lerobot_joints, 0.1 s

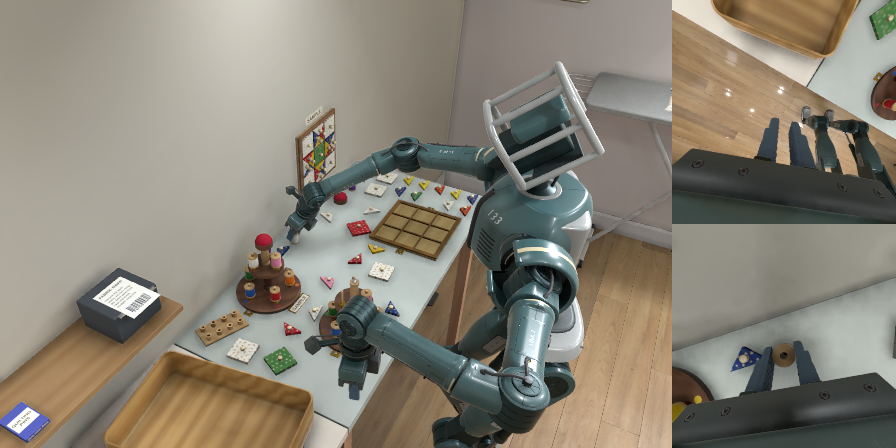R joints 81 26 -107 49 -106 54 60, 677 -299 36, 38 -19 -91, -44 -90 0, 28. L joints 116 81 -105 106 -84 99 19, 390 429 246, 0 0 -100, -9 -100 0, 15. Torso joints 409. Base. Camera 316 1167 1241, 12 -78 -61, -99 -14 -1
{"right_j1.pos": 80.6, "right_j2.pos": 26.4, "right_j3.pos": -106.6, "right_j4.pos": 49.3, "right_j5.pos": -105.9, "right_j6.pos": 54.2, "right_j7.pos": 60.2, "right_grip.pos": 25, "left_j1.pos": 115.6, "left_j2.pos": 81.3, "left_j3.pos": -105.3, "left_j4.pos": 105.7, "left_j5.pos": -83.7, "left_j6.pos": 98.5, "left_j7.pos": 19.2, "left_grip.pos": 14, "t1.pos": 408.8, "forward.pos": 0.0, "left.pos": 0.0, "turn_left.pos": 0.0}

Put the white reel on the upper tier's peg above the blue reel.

{"right_j1.pos": 84.1, "right_j2.pos": 28.7, "right_j3.pos": -106.2, "right_j4.pos": 54.4, "right_j5.pos": -105.9, "right_j6.pos": 57.5, "right_j7.pos": 61.1, "right_grip.pos": 0, "left_j1.pos": 115.6, "left_j2.pos": 81.3, "left_j3.pos": -105.3, "left_j4.pos": 105.7, "left_j5.pos": -83.7, "left_j6.pos": 98.5, "left_j7.pos": 19.2, "left_grip.pos": 14, "t1.pos": 408.9, "forward.pos": 0.2, "left.pos": 0.0, "turn_left.pos": 0.0}
